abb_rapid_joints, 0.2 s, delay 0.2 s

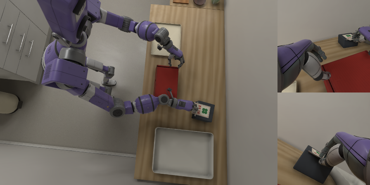R joints 71 21 -40 61 -44 -30 85, 779 -230 84, 73 -13 -67, 66 -11 74, 3, tips 15 37 125, 21 54 125, 4 55 126, -13 52 122. L joints 66 20 -29 92 39 -60 34, 633 39 113, 10 -52 -85, -98 8 -17, 40, tips 15 -19 124, 23 -75 125, 6 -74 125, -10 -40 66. Torso joints 392. Base. Camera 428 -364 1058, -2 20 -98, 100 10 0
T_ROB_R: MoveAbsJ [71.4,21.3,-39.7,60.9,-43.8,-30.0,85.0], vmax, fine, tool0;
T_ROB_R: g_MoveTo 2.8;
T_ROB_R: Set_thumb [15.1,36.9,124.9];
T_ROB_R: Set_index [21.0,54.2,125.2];
T_ROB_R: Set_middle [4.0,55.2,125.8];
T_ROB_R: Set_ring [-13.0,51.8,122.1];
T_ROB_L: MoveAbsJ [66.3,20.3,-29.0,92.5,39.5,-60.4,34.3], vmax, fine, tool0;
T_ROB_L: g_MoveTo 40.1;
T_ROB_L: Set_thumb [15.0,-19.2,124.4];
T_ROB_L: Set_index [23.4,-74.5,125.2];
T_ROB_L: Set_middle [6.3,-74.1,125.2];
T_ROB_L: Set_ring [-9.9,-40.3,66.0];
Set_torso [392.4];
Set_base [0.0,0.0,0.0];

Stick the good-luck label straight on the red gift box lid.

T_ROB_R: MoveAbsJ [70.0,25.0,-40.4,70.4,-35.4,-35.1,78.0], vmax, fine, tool0;
T_ROB_R: g_MoveTo 0.0;
T_ROB_R: Set_thumb [15.9,48.2,121.3];
T_ROB_R: Set_index [20.3,47.8,122.9];
T_ROB_R: Set_middle [4.0,49.7,124.5];
T_ROB_R: Set_ring [-12.1,48.8,121.2];
T_ROB_L: MoveAbsJ [65.7,19.9,-29.3,94.9,37.9,-61.8,36.2], vmax, fine, tool0;
T_ROB_L: g_MoveTo 28.4;
T_ROB_L: Set_thumb [15.1,-26.2,124.5];
T_ROB_L: Set_index [23.4,-69.4,125.2];
T_ROB_L: Set_middle [6.3,-67.5,125.2];
T_ROB_L: Set_ring [-9.9,-40.3,66.1];
